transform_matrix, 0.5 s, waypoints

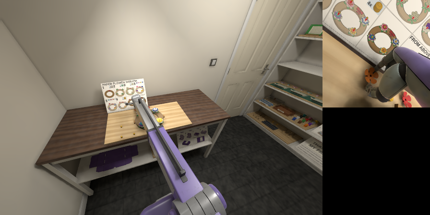R 921 44 33, 0 0 -100, 99 -12 0, 20, tips 15 20 122, 15 75 123, 7 36 87, -9 32 78, -18 33 70. Base. Camera 36 138 735, 72 -30 -62, -38 -92 0
matrix: 0.120 0.993 0.000 0.921 0.993 -0.120 0.000 0.044 0.000 0.000 -1.000 0.033; gripper: 0.020; thumb: 0.015 0.020 0.122; index: 0.015 0.075 0.123; middle: 0.007 0.036 0.087; ring: -0.009 0.032 0.078; little: -0.018 0.033 0.070
base: 0.000 0.000 0.000

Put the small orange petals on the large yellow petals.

matrix: 0.118 0.993 0.001 0.921 0.993 -0.118 0.000 0.044 0.000 0.001 -1.000 0.031; gripper: 0.010; thumb: 0.015 0.026 0.122; index: 0.016 0.065 0.122; ring: -0.009 0.031 0.077; little: -0.017 0.033 0.071
